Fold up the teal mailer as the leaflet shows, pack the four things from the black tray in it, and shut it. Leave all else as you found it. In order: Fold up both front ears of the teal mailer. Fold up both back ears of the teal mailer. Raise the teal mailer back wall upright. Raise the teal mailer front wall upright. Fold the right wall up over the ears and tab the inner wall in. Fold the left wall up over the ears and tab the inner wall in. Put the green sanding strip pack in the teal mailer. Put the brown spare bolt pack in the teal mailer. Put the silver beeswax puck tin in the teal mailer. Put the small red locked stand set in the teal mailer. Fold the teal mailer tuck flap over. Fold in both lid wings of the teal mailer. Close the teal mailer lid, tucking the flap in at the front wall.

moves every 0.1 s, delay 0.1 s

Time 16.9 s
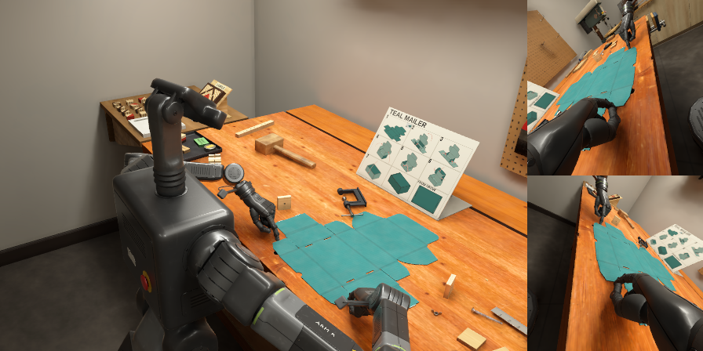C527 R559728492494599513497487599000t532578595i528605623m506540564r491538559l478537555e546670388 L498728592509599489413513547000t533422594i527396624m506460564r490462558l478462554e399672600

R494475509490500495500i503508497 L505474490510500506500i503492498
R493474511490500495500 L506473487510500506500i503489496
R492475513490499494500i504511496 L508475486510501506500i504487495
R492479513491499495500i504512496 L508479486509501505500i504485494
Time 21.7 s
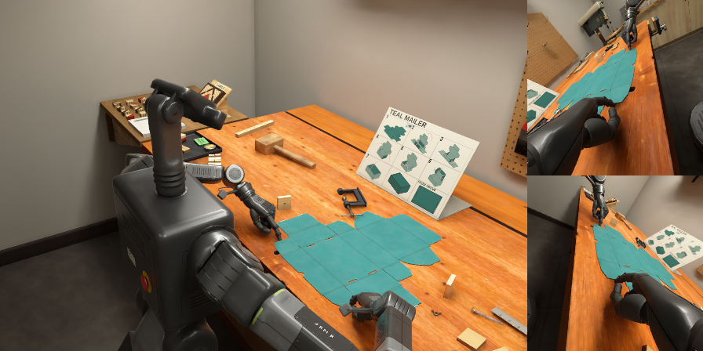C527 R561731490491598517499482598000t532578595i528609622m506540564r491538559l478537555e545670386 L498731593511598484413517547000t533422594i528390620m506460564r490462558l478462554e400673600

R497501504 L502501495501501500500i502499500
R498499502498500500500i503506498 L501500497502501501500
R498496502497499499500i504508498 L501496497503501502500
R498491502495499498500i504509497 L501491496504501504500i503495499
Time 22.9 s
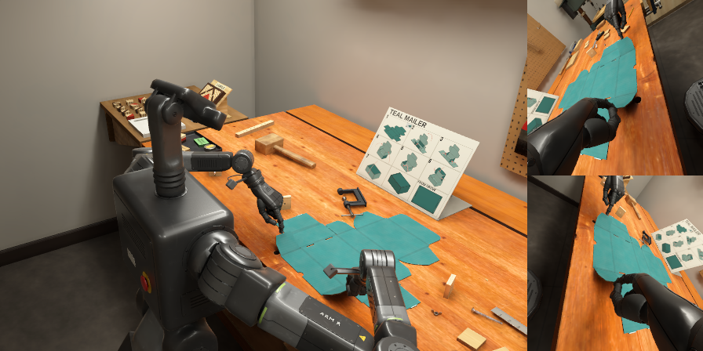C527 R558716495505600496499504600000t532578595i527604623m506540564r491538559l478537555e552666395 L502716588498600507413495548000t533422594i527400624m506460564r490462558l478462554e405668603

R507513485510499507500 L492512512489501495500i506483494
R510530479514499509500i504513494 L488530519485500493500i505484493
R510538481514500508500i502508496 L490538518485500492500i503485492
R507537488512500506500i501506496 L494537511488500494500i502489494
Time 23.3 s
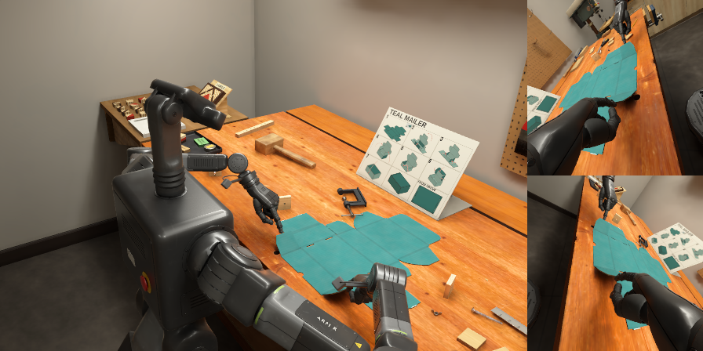C527 R560721491496600508498492600000t532578595i532617618m506540564r491538559l478537555e548666389 L499722592505600493413508549000t533422594i531387620m506460564r490462558l478462554e401668602

R504528495508500504500 L499528504492500496500i501492495
R502515499i501505497 L501516499i500493496
R501506501i500501500 Li500494497
Ri500501500 Li501496498
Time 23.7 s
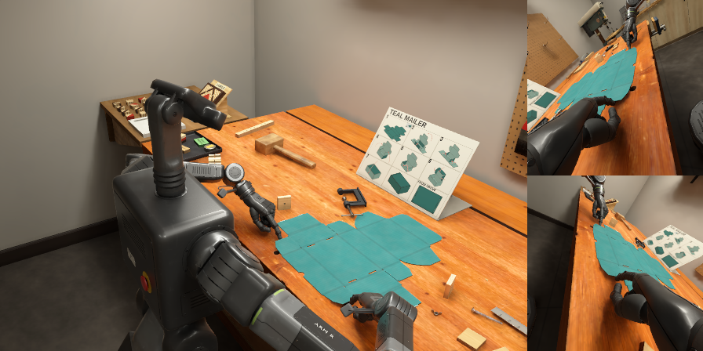C527 R562730489491598518499482598000t532578595i530616619m506540564r491538559l478537555e545669386 L498731594511598484414518547000t533422594i530384619m506460564r490462558l478462554e400673600

Ri500500501 Li501495497
R499500500i501501499
Ri501501499 Li501499499
Ri501500499 Li501500500
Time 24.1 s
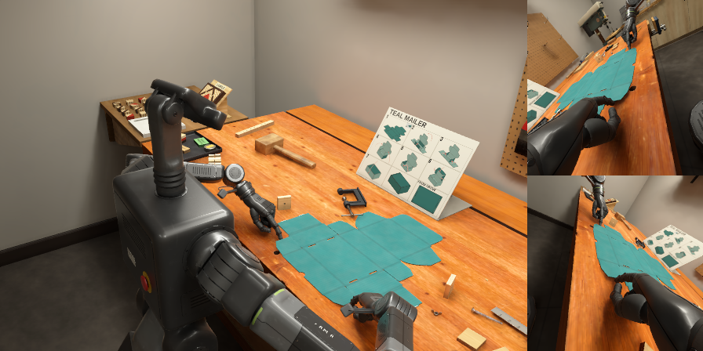C527 R561731489491598518499482598000t532578595i529613620m506540564r491538559l478537555e545669386 L498731594511598484414517547000t533422594i529383618m506460564r490462558l478462554e400673600

Li501502501
R499500500500500500500 Li501502502
Li501502502
L500499500i500503502
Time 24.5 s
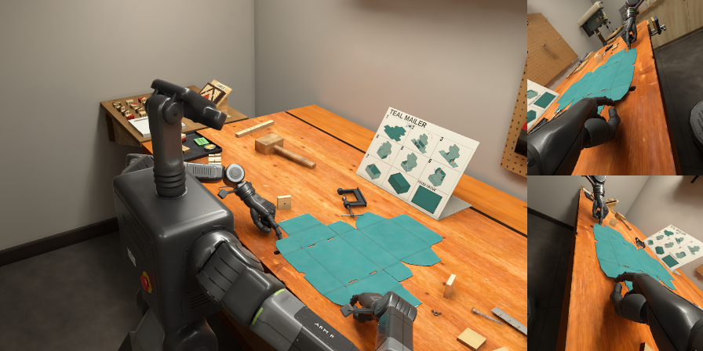C527 R561731489491598518499482598000t532578595i530613620m506540564r491538559l478537555e545669386 L498731594511598484414517547000t533422594i530384619m506460564r490462558l478462554e400673600

R500501502i499497502 L502499499i499504501
R499502504 L505499497
R498501507 L506500494500501500500i499503501
R496499508 L506499492
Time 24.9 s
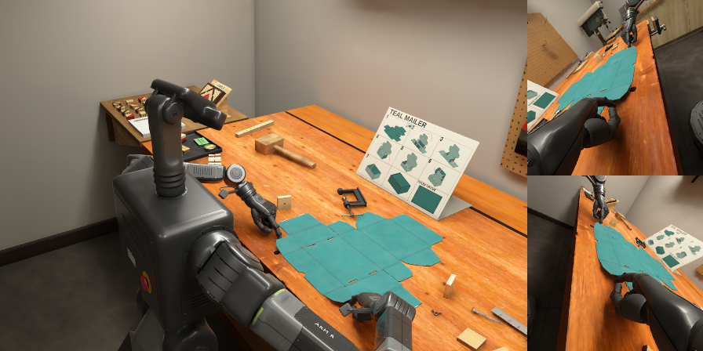C527 R561731491491598518499482598000t532578595i529611621m506540564r491538559l478537555e545670387 L500731593511598484414517548000t533422594i529389621m506460564r490462558l478462554e401674600

R496493508 L505494492
R496487507 L504488493
R496481507 L504483492
R495480508 L504481491
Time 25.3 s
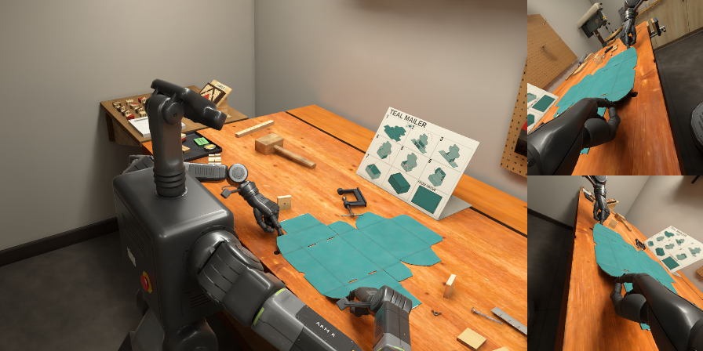C527 R559728493491598518499482598000t532578595i528608622m506540564r491538559l478537555e546670388 L501728591511598484414517548000t533422594i528393623m506460564r490462558l478462554e402674600

R494480510 L505481489500500500500i501497499
R494481512i500502499 L507481488i501497498
R491483516 L509483484i501497498e506495503
R489486519i501502499 L511485480i501497498
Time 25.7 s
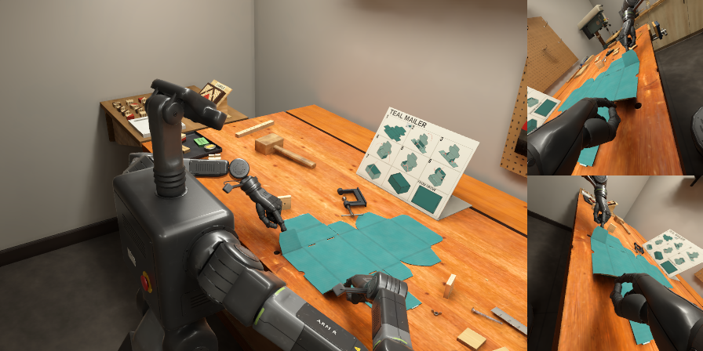C527 R557720498491598517499482598000t532578595i528609622m506540564r491538559l478537555e548669390 L504721586511598484414517548000t533422594i529391621m506460564r490462558l478462554e403672601

R488491522i501502499 L512491477
R487497523e509505519 L513497475
R487503524 L513503475i500499500
R487507523 L513508476
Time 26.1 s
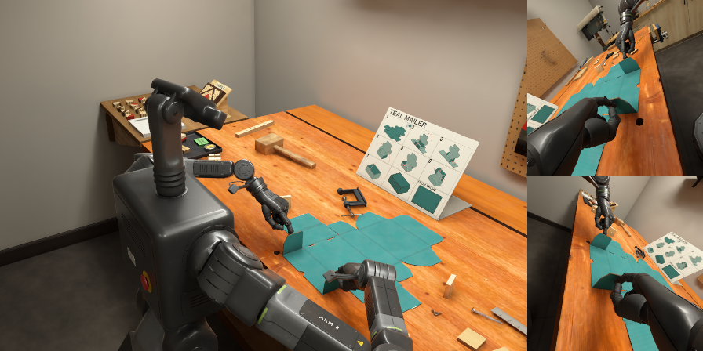C527 R552719507491598517499482598000t532578595i528609621m506540564r491538559l478537555e551671397 L509719577511598484414517548000t533422594i529390621m506460564r490462558l478462554e408673602

R488512521i501502499 L511512478i500499500
R489514519 L510514480
R491516515 L508516484
R493516512 L506517487
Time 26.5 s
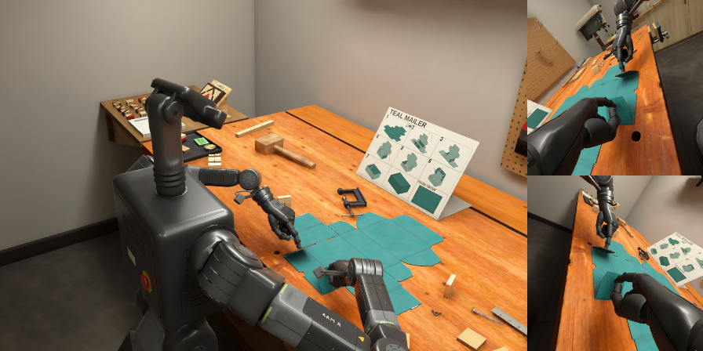C527 R547724514491598518499482598000t532578595i529611621m506540564r491538559l478537555e552676404 L514724570511598484414517548000t533422594i529390621m506460564r490462558l478462554e412678600

R495515508 L504515491
R497513505 L502512494
R498508502 L501507497
Ri500499500
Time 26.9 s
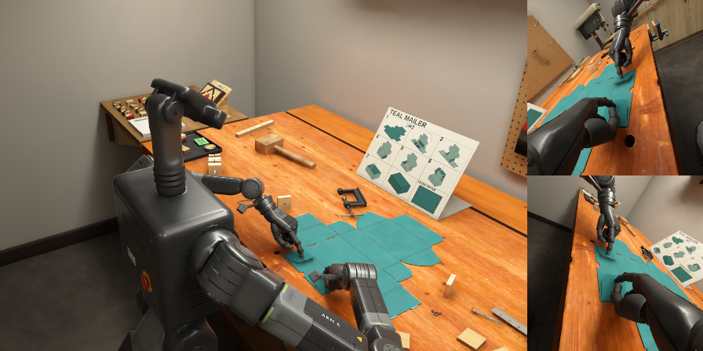C527 R546729516491598517499482598000t532578595i529611621m506540564r491538559l478537555e551679407 L515729567511598484414518548000t533422594i529389621m506460564r490462558l478462554e414681599

hold
Ri500499501 Li500500501
Ri500499501
hold
Li500498499
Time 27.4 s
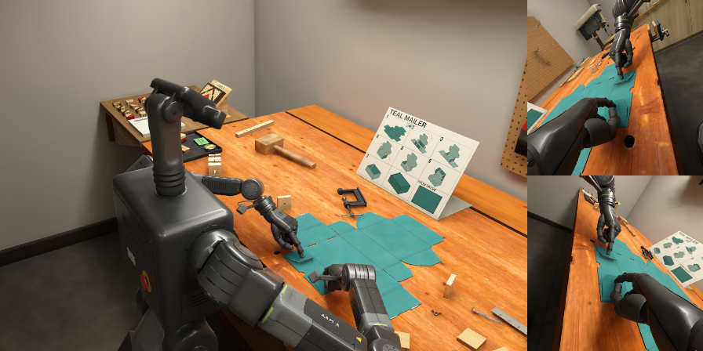C527 R546729517491598518499482598000t532578595i529610621m506540564r491538559l478537555e551680407 L515729567512598483414518548000t533422594i529390622m506460564r490462558l478462554e414681599

R502489495 L498491504i501498499
R505469487499501500500 L494471512501501501500
R513455482 L494456522
R520456480 L496454529i500502500
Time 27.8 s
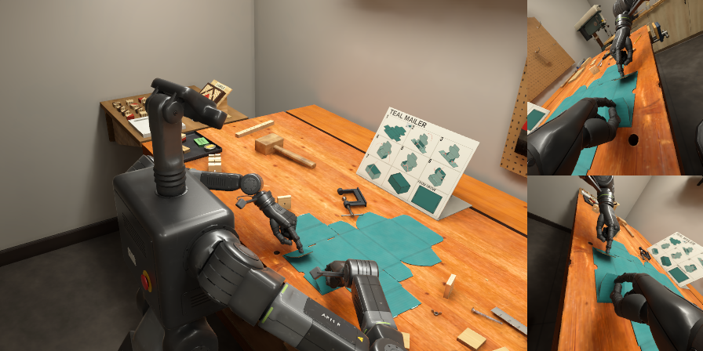C527 R548720513491598518500482598000t532578595i529610621m506540564r491538559l478537555e552675403 L513720572511598484414518548000t533422594i530388621m506460564r490462558l478462554e412677601

R532470484500501500500 L505469535i499502500
R545485489 L517484543
R556496494 L527496548
R560502496 L531502551
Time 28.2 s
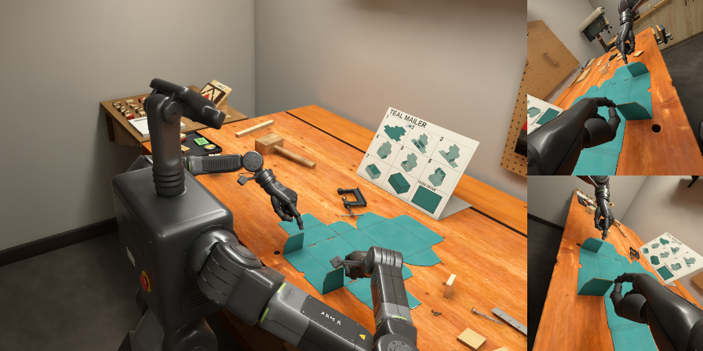C527 R561712509492598518501482598000t532578595i529610621m506540564r491538559l478537555e553670400 L516712585511598484414518549000t533422594i529390621m506460564r490462558l478462554e414674602

R561504497 L532504551
R560504497 L532504551
R557507499e510502528 L532507548
R554514501e510504533 L532513544
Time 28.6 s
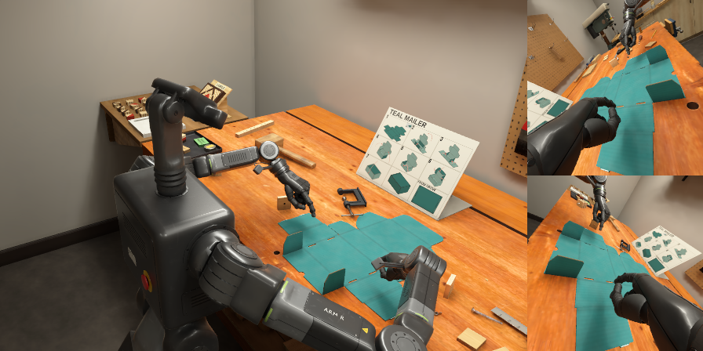C527 R587714509491598518500482598000t532578595i529610621m506540564r491538559l478537555e556671410 L530715607511598483415518549000t533422594i529390621m506460564r490462558l478462554e434676601

R547522505 L531521536
R539529508 L528529527501500500500
R527530508 L522532516
R514529505 L512530507
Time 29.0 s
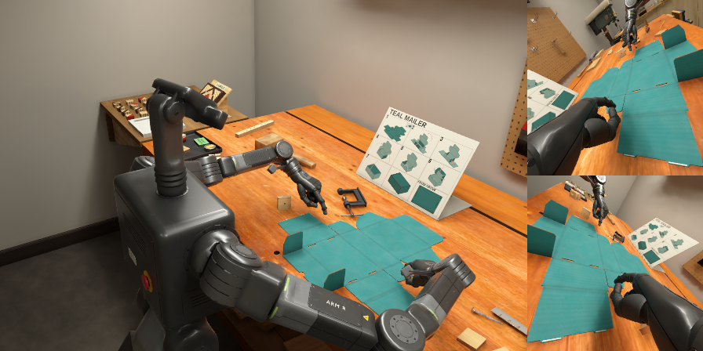C527 R601723512491598518500482598000t532578595i529610621m506540564r491538559l478537555e558674420 L539723619511598483415518549000t533422594i529390621m506460564r490462558l478462554e451675597

R504523502 L504523501
R499515501 L500515499
R498507500 L499508499
R499502500
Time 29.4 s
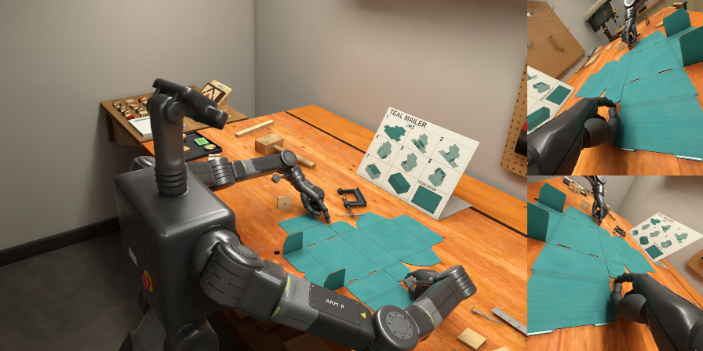C527 R604731513491598518500482598000t532578595i529610621m506540564r491538559l478537555e557677427 L542731620511598484415518549000t533422594i529390621m506460564r490462558l478462554e461674593

Li500501501
hold
hold
R494501499 L496501494
R488500498 L494501488i500502501
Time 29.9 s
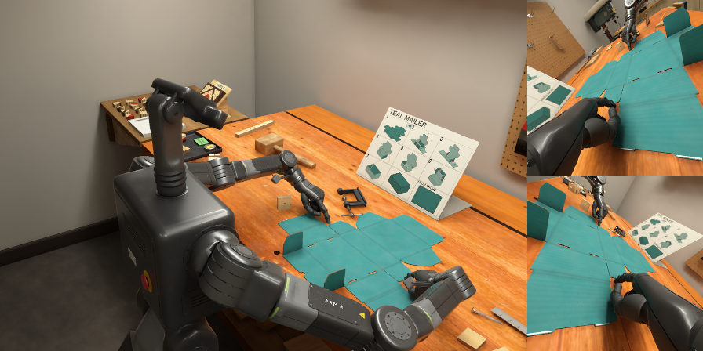C527 R604731513491598518501482598000t532578595i529610621m506540564r491538559l478537555e556678427 L542731620511598484415518549000t533422594i529389621m506460564r490462558l478462554e461674592

R487500494 L492501486
R490500491i500498501 L492501487
R492501488 L492501485e483506506
R492500485i501498501 L492501483i502501500
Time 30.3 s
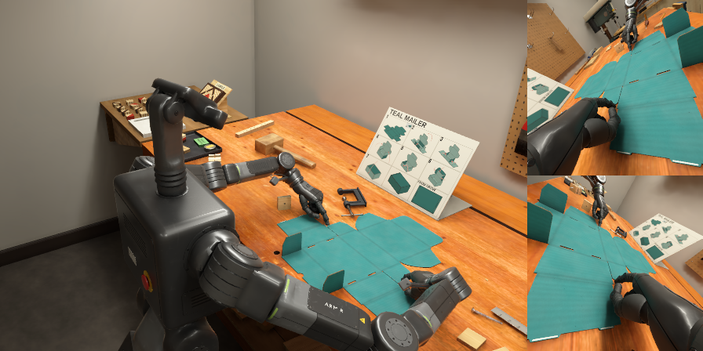C527 R600731512492598518501482598000t532578595i528611621m506540564r491538559l478537555e556678423 L540731616512598484414518549000t533422594i527390622m506460564r490462558l478462554e454679594

R491500483 L492501481
R491500484 L492502482
R494501489i501497501 L494502487i503501500
hold
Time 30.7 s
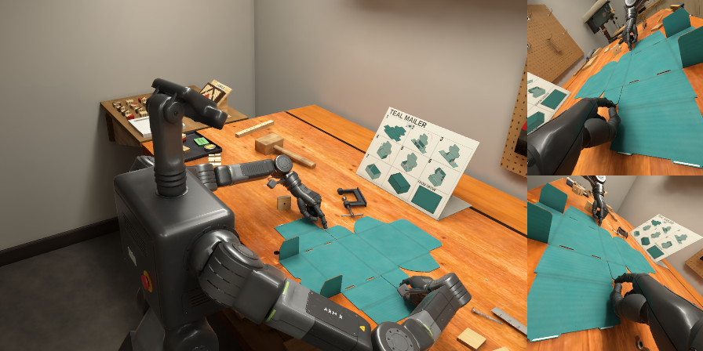C527 R598731506492598518501482598000t532578595i528611621m506540564r491538559l478537555e555678416 L538731610512598484414518548000t533422594i528391622m506460564r490462558l478462554e446681596

R498501499
Ri501498500
Li502500500
R501501500 L500501499
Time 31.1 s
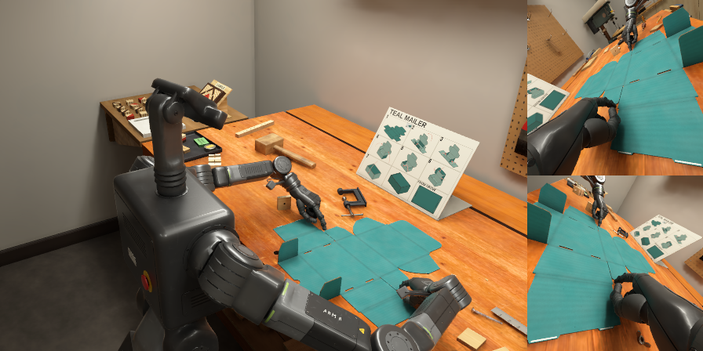C527 R598731505492598518501482598000t532578595i529610621m506540564r491538559l478537555e554678415 L538731609512598484414518548000t533422594i529391621m506460564r490462558l478462554e445681596

R507500502499499500500i501498501e505496510 L503501503
R510500504i501497501 L507500504
R509500505i499497501 L509501503i500501500
R504500506i499498501 L508501499
